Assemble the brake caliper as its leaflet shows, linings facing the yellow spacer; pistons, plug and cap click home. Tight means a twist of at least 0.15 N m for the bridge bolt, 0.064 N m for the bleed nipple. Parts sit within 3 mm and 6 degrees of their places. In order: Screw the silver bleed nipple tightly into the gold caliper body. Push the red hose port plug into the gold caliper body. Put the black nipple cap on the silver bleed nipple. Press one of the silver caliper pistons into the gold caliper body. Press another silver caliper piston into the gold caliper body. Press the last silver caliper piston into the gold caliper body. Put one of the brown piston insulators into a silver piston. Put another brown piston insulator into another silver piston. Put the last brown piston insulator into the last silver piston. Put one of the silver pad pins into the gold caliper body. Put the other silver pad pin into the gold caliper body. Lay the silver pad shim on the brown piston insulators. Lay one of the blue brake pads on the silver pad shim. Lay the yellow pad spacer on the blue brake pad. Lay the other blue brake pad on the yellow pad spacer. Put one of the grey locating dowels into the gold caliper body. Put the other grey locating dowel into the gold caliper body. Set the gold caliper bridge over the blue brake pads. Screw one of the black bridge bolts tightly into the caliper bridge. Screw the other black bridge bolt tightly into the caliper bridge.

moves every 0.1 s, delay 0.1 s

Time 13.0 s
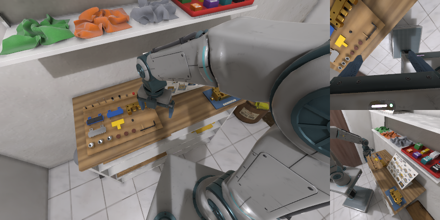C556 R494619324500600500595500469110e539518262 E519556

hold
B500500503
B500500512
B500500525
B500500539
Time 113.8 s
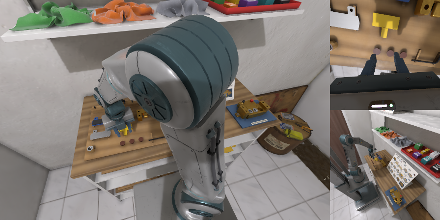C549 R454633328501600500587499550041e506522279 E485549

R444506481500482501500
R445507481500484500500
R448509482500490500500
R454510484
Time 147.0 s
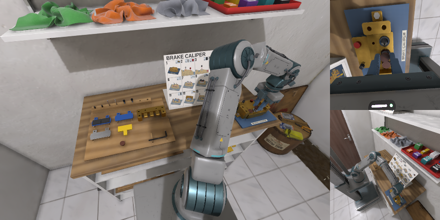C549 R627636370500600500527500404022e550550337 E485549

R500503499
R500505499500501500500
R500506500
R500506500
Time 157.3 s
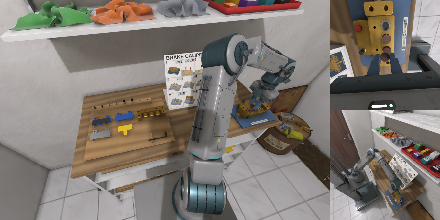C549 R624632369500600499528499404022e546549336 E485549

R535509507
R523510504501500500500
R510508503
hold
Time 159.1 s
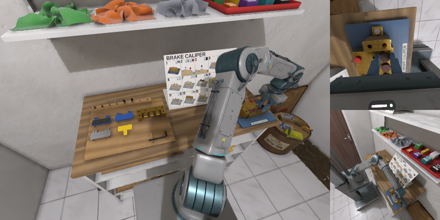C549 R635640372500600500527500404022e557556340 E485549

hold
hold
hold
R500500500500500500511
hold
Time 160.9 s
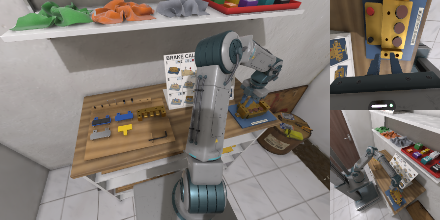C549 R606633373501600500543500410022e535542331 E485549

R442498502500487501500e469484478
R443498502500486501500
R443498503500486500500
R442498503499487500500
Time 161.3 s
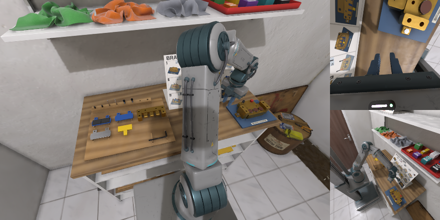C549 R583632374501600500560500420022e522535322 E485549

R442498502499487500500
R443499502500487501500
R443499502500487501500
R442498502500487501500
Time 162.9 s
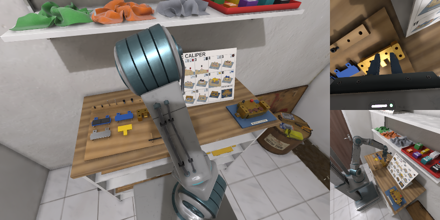C549 R487629379501600500599499484022e495531300 E485549

R443499502500486500500
R442499502500487501500
R443499503500487501500
R443499503500487500500
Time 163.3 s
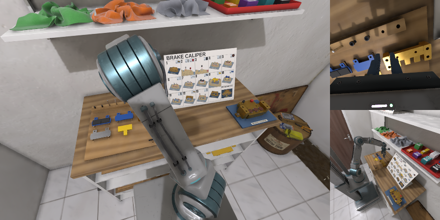C549 R463629380501600500600499503022e486536302 E485549

R443499502500487500500
R443499502500488501500
R447499502500492501500e475523508
R452500503
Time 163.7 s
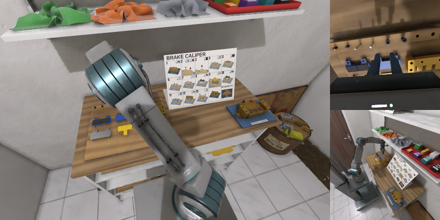C549 R437628381500600500597500523022e474546307 E485549

R463501501
R475502502
R488501501
hold
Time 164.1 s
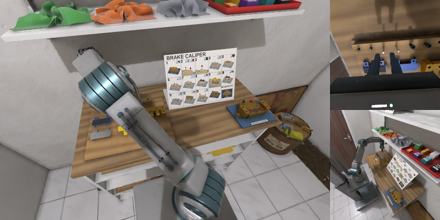C549 R424629382501600500597499524022e469552309 E485549

hold
hold
R501507501
R503514501
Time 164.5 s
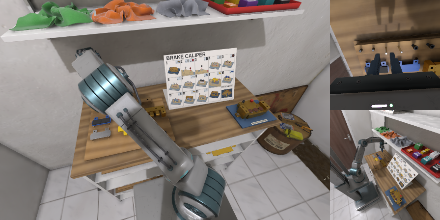C549 R422629382500600500597500524022e468553309 E485549

R503518501
R502517500
R501513500
R501509500
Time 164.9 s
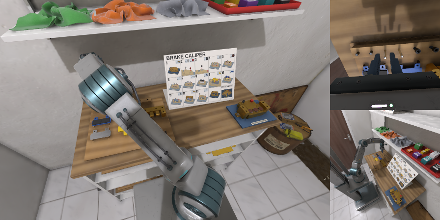C549 R423635382500600500597500524022e468554310 E485549

hold
R500501500
hold
R500500500500500500478
hold
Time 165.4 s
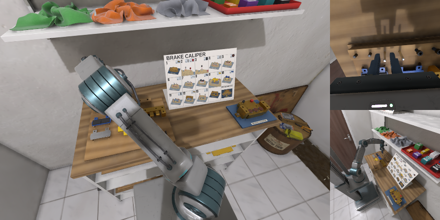C549 R423638382500600500597500524022e467555310 E485549

hold
hold
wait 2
R500496500
R500491500
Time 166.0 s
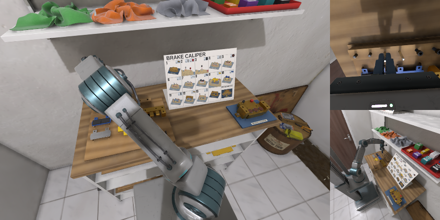C549 R423638382500600500597500524004e467555310 E485549

R500486500
R503485500
R516485500500501500500
R531486499500503500500
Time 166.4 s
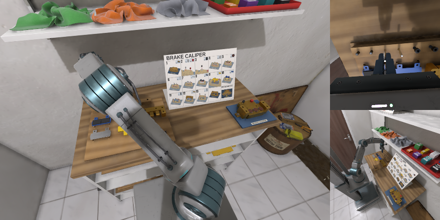C549 R424633382500600500597500524004e468553309 E485549

R545489499500507500500
R552493498500511500500e521476488
R556495498500514500500e521478488
R556495497500514499500
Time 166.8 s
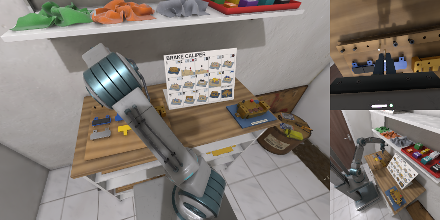C549 R440629382500600500599500515004e476544306 E485549

R557495498500514499500
R557495498500514499500
R557496498500514500500
R556496498499514500500
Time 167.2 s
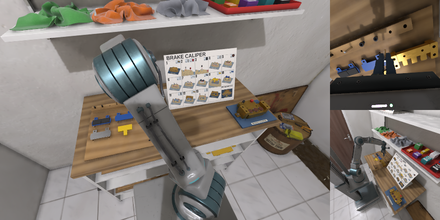C549 R463627381500600501600500494004e486536301 E485549

R556496499499514500500
R556496498500514499500
R556497498500515499500e517492496
R556497498500515499500e515494498
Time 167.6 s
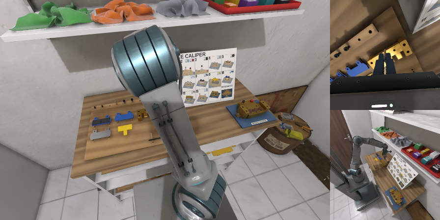C549 R487625380500600500597500474004e496531300 E485549

R556497499500514500500e516494500
R557497498500514500500
R557497498500514500500
R556497498500514499500
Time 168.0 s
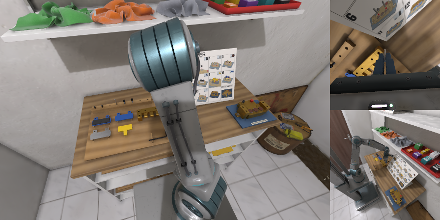C549 R510624379500600500589500455004e503528299 E485549

R556497498500514499500
R556497498500514500500
R556497498500514500500
R557497498500514499500e508504514
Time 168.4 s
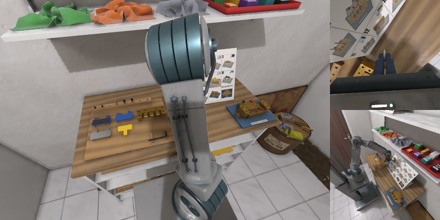C549 R533623378500600500578500438004e509527302 E485549

R556498498500514499500
R556498499500514500500
R557498499500515500500
R557499498500515500500
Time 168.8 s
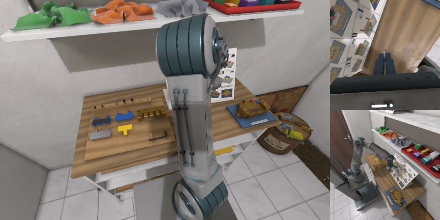C549 R557622377500600500564500423004e513529308 E485549

R556499498500514499500
R556499498500514499500
R556500498500514500500
R556501498500514500500e523517528
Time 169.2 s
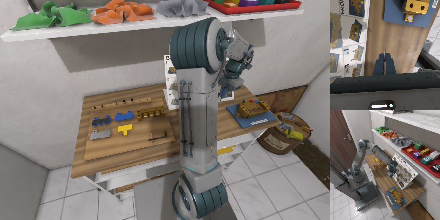C549 R580621376500600500547500412004e521533318 E485549

R556503498500513500500
R555505498500512499500
R552507498
R545510498
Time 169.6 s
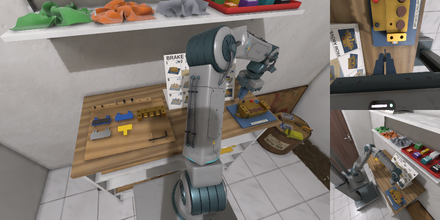C549 R603622375500600499529499404004e532540329 E485549

R531513499
R518514499
R508508500
R502503500
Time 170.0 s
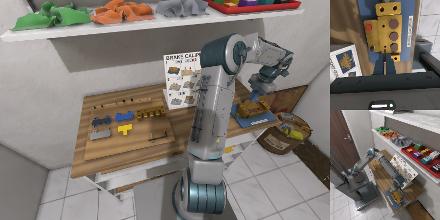C549 R617627374500600499528499404004e542546334 E485549

R500500500
hold
R500500500500501500500
R500502500
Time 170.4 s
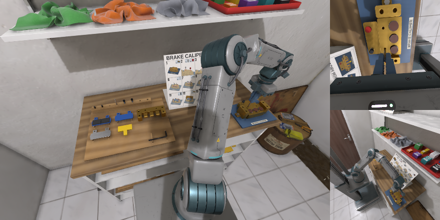C549 R618628374501600499528499404004e542546335 E485549

R500503500500501501500
R500505500
R500506500
R500506500
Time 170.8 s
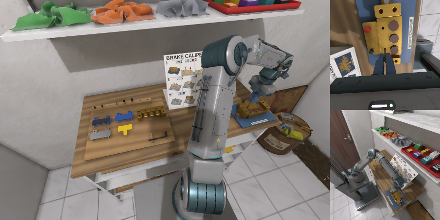C549 R618629374500600499526499404004e543547335 E485549

R500506500
R500506500
R500506500
R500506500
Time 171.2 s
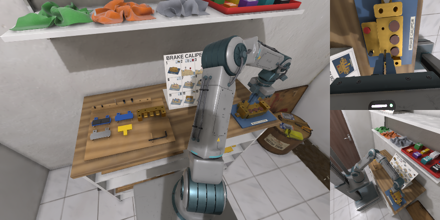C549 R618632374500600499526499404004e543548336 E485549

R500506500
R500505500
R500503500
hold
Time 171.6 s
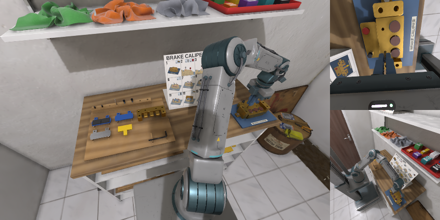C549 R618634374500600499526499404004e543548336 E485549

hold
R500501500
R500500500500500500511
hold
hold
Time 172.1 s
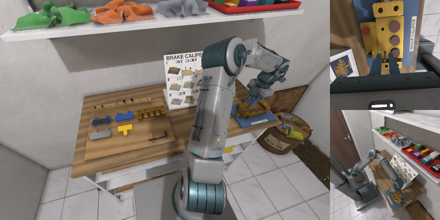C549 R618634374500600499526500404015e543548336 E485549

hold
hold
hold
hold
R500495500
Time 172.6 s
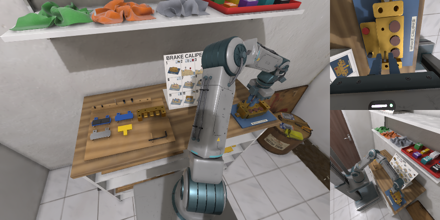C549 R618634374500600499526500404015e543548336 E485549

R500491500e496498499
R499486500e496497498
R497485500e495495496
R484485501500499500500e487490491
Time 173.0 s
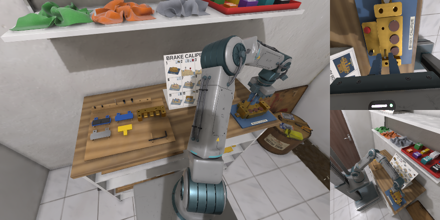C549 R617630374500600500526500404015e542548336 E485549

R469487501500496500507e477485487
R454490502500492500500e469482482
R447492503500488500500e467480479
R444495503500485500500e468481476
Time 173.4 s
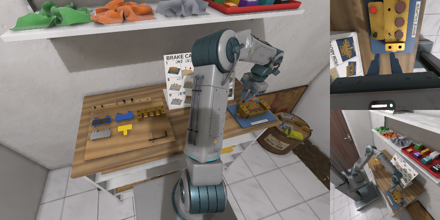C549 R604625375500600500534500406022e534542331 E485549

R444496503500485500500
R444498502500485500500
R444499503500485500500
R444500503500485500500
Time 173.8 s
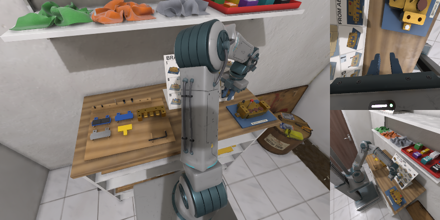C549 R580624376501600500553500415022e522534320 E485549

R444500503499485501500
R444500503499485501500
R443501503500485500500e484494482
R443501503500485500500e484495483
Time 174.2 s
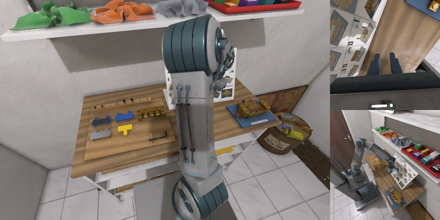C549 R557624378500600500570500429022e515530311 E485549

R443502503500485500500e486496485
R445502503500485501500e488497488
R444502503500485501500
R444502503500485500500
